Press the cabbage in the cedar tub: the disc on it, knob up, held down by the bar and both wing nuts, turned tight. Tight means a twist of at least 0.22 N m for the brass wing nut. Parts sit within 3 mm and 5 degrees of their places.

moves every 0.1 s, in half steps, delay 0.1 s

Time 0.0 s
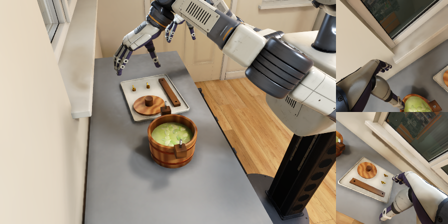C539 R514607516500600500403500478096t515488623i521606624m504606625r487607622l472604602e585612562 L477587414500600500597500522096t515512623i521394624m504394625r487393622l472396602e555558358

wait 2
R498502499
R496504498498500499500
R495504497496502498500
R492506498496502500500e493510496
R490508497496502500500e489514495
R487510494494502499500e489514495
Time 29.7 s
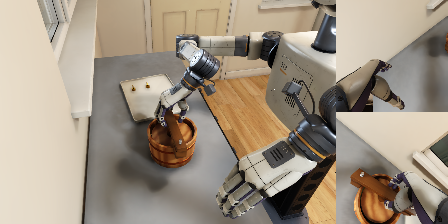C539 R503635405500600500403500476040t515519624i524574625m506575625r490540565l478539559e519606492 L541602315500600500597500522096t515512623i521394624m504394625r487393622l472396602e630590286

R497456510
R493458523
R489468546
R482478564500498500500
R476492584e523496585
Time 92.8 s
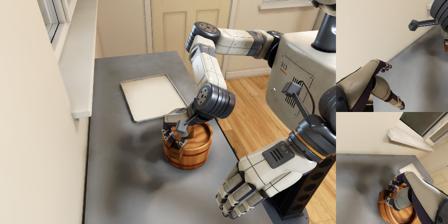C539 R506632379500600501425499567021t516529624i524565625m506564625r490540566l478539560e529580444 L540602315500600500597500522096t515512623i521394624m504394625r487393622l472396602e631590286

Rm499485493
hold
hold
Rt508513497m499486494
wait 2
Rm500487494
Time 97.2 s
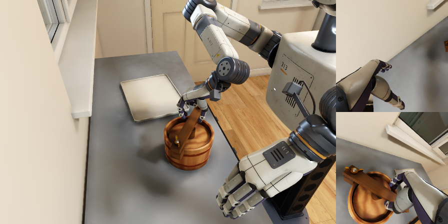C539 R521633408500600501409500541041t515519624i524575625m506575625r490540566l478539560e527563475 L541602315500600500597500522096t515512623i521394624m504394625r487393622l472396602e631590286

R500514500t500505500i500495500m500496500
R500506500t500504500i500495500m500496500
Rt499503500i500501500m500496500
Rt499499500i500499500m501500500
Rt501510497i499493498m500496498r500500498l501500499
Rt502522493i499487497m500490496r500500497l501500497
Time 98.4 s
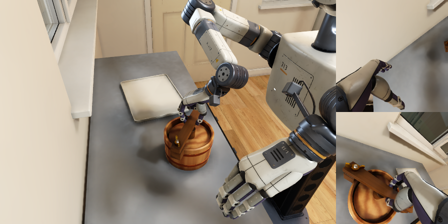C539 R520637408500600501408500540026t515527624i524568625m506568624r491540561l479539555e526565475 L541602315500600500597500522096t515512623i521394624m504394625r487393622l472396602e631590286

R488500505500488500500i498485496r500501497l500501498
R483500507500486500500
R478500509499484502500t501530489m500490496r500501498l500501498
R473500509499482502500
R471500508499482502500
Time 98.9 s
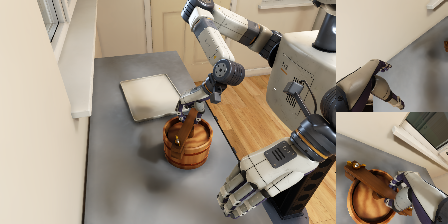C539 R518637410501600500404500529026t516525624i523566625m506565624r490541557l479540552e526565480 L541602315500600500597500522096t515512623i521394624m504394625r487393622l472396602e631590286

R473500505500482500500t501531489i499488496m499492497r500501499l500501499
R473500505499482502500e503498526
R474500503499480502500
R472500502499480502500r499501499
R471500499499480502500t502532489
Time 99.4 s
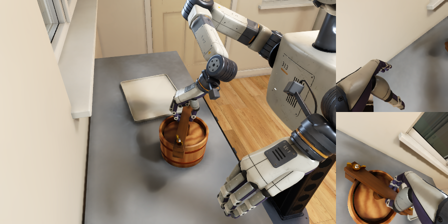C539 R514637412501600500401501512026t515525624i523566625m505566624r490542556l478541551e526566487 L541602316500600500597500522096t515512623i521394624m504394625r487393622l472396602e631590286

R471500499499482502500
R473500496499482502500
R475500497499480502500
R476500495500480500500
R476500495500480500500
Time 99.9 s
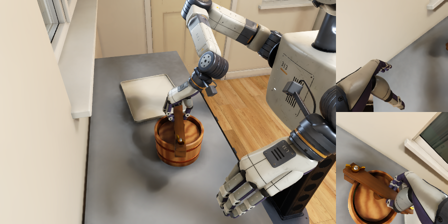C539 R508637412500600501400500495026t513525624i523566625m505566624r490543556l478542551e526568493 L541602316500600500597500522096t515512623i521394624m504394625r487393622l472396602e631590286

R474500494499482502500
R474500494497482501500t505532489i499488497
R479500492497482501500
R479500492499486502500
R482500491500488500500
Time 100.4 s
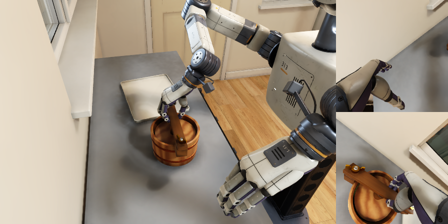C539 R504637412500600500402500480026t512525624i523566625m505566624r490543556l478542551e526570498 L541602316500600500597500522096t515512623i521394624m504394625r487393622l472396602e631590286

R487500491500492500500
R490500493
Rt505524493i499491498m500493498
Rt502508498i500497499m500498499
Rt500499500i500501500m500501500
Rt500497500i500503500m500503500
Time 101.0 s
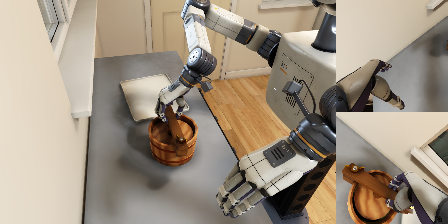C539 R502637412500600501403501476027t512524624i523566625m505566624r490543556l478542551e526571499 L541602316500600500597500522096t515512623i521394624m504394625r487393622l472396602e631590286

Rt500496500i500505500m500505500
Rt502491499i500510500m500510500r500500503l500499504
Rt503492500m500508501r500499504l500499503
Rt503496500i501506500m501506501r500498507l501498506
Rt501501500r500499504l501499504
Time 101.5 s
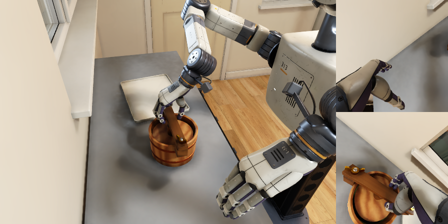C539 R502637411500600500403500476047t513514624i523576625m506576625r490542559l478541554e526571499 L541602315500600500597500522096t515512623i521394624m504394625r487393622l472396602e631590286

Rr500501503l500500503
Rr500500502l500500502
Rr500500502
hold
Rr500499501l501500501
hold
Rr500499501
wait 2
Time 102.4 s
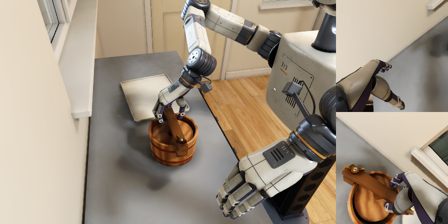C539 R502637411500600500403500476048t515515624i524578625m506578625r490540566l479539560e526571499 L541602315500600500597500522096t515512623i521394624m504394625r487393622l472396602e631590286

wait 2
R500494500
R500484500
R500472500e508480502
R501460498t500494500i500506500m500506500
R509448500t500484500i500516500m500516500
R518436504
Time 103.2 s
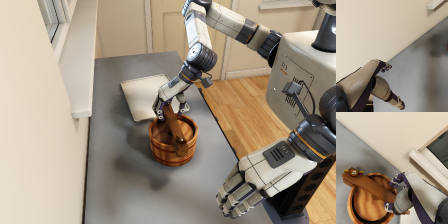C539 R502632411500600500403500476051t515514624i524579625m507580625r490540566l479539560e527567500 L540602315500600500597500522096t515512623i521394624m504394625r487393622l472396602e631590286

R530422508
R542412510e529454514
R548410510e533450514
R551412510e531456513
R548426510e528464511
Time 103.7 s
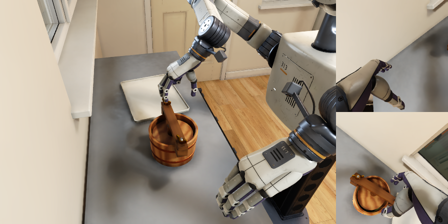C539 R510611413500600500403500476080t515499624i524594625m507594625r490540566l479539560e534557503 L541602315500600500597500522096t515512623i521394624m504394625r487393622l472396602e631590286

R542444510e524470510
R534466508
R526486506
R513498504
hold
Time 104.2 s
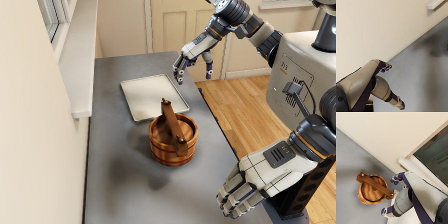C539 R521598416500600500403500476080t515499624i524594625m507594625r490540566l479539560e539551505 L541602315500600500597500522096t515512623i521394624m504394625r487393622l472396602e631590286

hold
hold
hold
hold
hold
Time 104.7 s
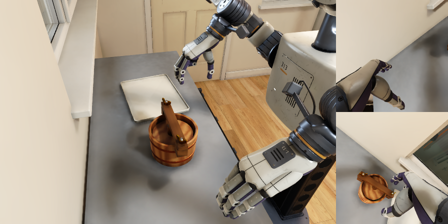C539 R521598416500600500403500476080t515499624i524594625m507594625r490540566l479539560e539551505 L541602315500600500597500522096t515512623i521394624m504394625r487393622l472396602e631590286

hold
hold
hold
hold
hold
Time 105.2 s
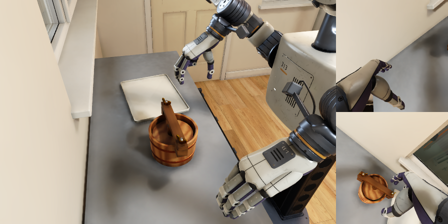C539 R521598416500600500403500476080t515499624i524594625m507594625r490540566l479539560e539551505 L541602315500600500597500522096t515512623i521394624m504394625r487393622l472396602e631590286

done
